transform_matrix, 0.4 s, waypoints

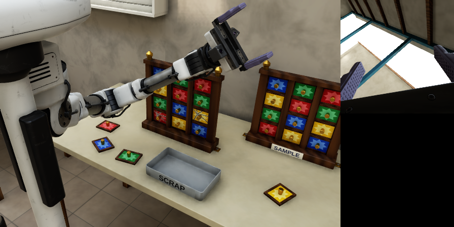R 550 -357 543, -35 -75 56, -5 62 79, 110. Base. Camera -96 -553 697, 74 46 -49, 54 -84 2
matrix: 0.935 -0.048 -0.352 0.550 -0.250 0.616 -0.747 -0.357 0.252 0.787 0.564 0.543; gripper: 0.110
base: 0.000 0.000 0.000

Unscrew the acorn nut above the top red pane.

matrix: 0.948 0.185 0.260 0.625 0.145 0.475 -0.868 -0.345 -0.284 0.860 0.423 0.528
